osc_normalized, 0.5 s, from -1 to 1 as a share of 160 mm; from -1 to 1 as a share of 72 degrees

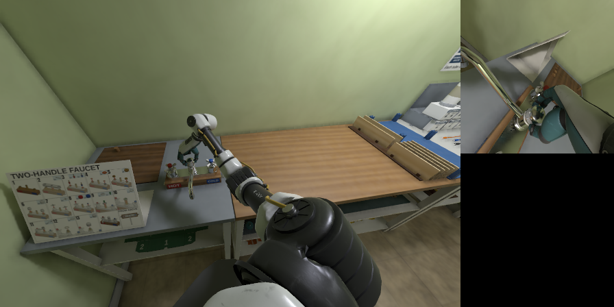R 558 -335 144, 0 0 -100, 53 85 0, 29, tips 13 26 124, 24 70 125, 6 69 125, -10 40 63, -21 39 57. Base. Head -48 42. Camera 50 -67 689, 50 -55 -67, -74 -67 0

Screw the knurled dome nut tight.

[-0.002, 0.001, 0.000, -0.006, 0.002, -0.784, 0.70, 0.015, 0.026, -0.008, -0.001, -0.026, -0.007, 0.000, -0.024, -0.008, 0.001, -0.001, -0.032, -0.001, 0.002, -0.024, 0.000, 0.000, 0.000, 0.000, 0.000]
